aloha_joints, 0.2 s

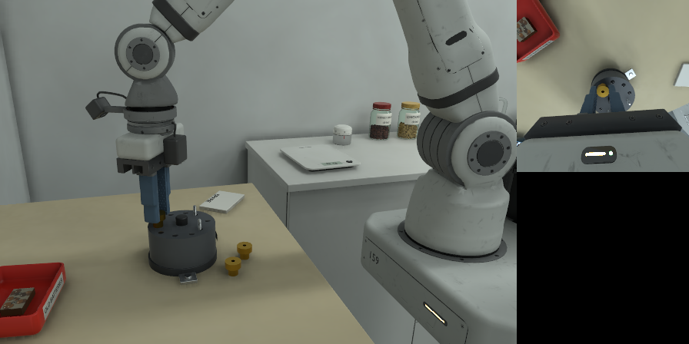R joints 10 20 113 0 46 22, 522 -79 85, 0 0 -100, -53 -85 0, 22. Torso joints 484. Base. Camera 552 519 343, -28 -90 -32, -96 29 1
[0.168, 0.353, 1.981, -0.001, 0.802, 0.391, 0.20, 0.484, 0.000, 0.000, 0.000]

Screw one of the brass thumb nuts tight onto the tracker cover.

[0.167, 0.351, 1.984, -0.005, 0.802, 0.910, 0.12, 0.484, 0.000, 0.000, 0.000]
